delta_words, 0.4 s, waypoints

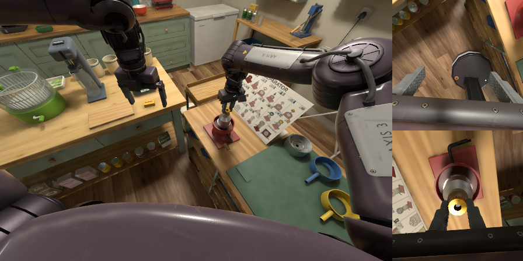R 158 479 476, 1 100 0, -95 1 -30, 29. L -171 318 355, 0 100 0, 99 0 -12, 110. Base. Camera 691, 0 81 58, 100 0 0

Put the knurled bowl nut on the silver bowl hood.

R down 3 close 8 L right 0 tipaway 0 B500500500
